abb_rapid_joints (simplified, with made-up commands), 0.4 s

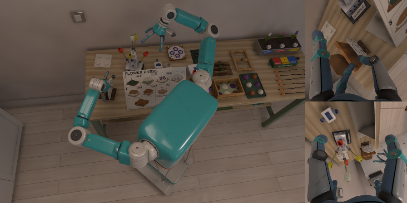R joints 75 83 -39 103 117 -92 -26, 434 -308 389, 18 40 -90, 28 85 44, 126, tips 0 -83 117, 83 0 117, 0 83 117, -83 0 117. L joints 74 40 -59 96 -103 70 -79, 521 48 202, 26 -42 -87, -84 -54 1, 14, tips 0 14 123, 90 0 114, 0 -14 123, -96 0 109. Torso joints 511. Base. Camera -118 429 1390, 26 -37 -89, -77 -64 4
T_ROB_R: MoveAbsJ [74.8,82.8,-39.3,102.8,116.6,-91.5,-25.5], v10, fine, tool0;
T_ROB_R: g_MoveTo 126.1;
T_ROB_R: Set_thumb [0.0,-82.9,116.7];
T_ROB_R: Set_index [83.0,0.0,116.9];
T_ROB_R: Set_middle [0.0,83.0,117.2];
T_ROB_R: Set_ring [-82.9,0.0,116.9];
T_ROB_L: MoveAbsJ [73.9,39.8,-58.7,96.1,-102.6,70.3,-78.5], v10, fine, tool0;
T_ROB_L: g_MoveTo 14.0;
T_ROB_L: Set_thumb [0.0,13.8,123.4];
T_ROB_L: Set_index [90.0,0.0,113.8];
T_ROB_L: Set_middle [0.0,-13.7,123.3];
T_ROB_L: Set_ring [-96.1,0.0,108.6];
Set_torso [511.4];
Set_base [0.0,0.0,0.0];

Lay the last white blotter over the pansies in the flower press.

T_ROB_R: MoveAbsJ [78.8,83.9,-44.6,96.9,124.4,-90.2,12.7], v60, fine, tool0;
T_ROB_R: Set_thumb [0.0,-82.8,116.8];
T_ROB_R: Set_index [83.1,0.0,116.8];
T_ROB_R: Set_middle [0.0,82.2,117.1];
T_ROB_R: Set_ring [-83.0,0.0,116.8];
T_ROB_L: MoveAbsJ [74.0,39.8,-58.6,96.1,-102.6,70.4,-78.5], v10, fine, tool0;
T_ROB_L: Set_index [94.0,0.0,110.3];
T_ROB_L: Set_middle [0.0,-13.8,122.8];
T_ROB_L: Set_ring [-95.9,0.0,108.7];
Set_torso [510.3];
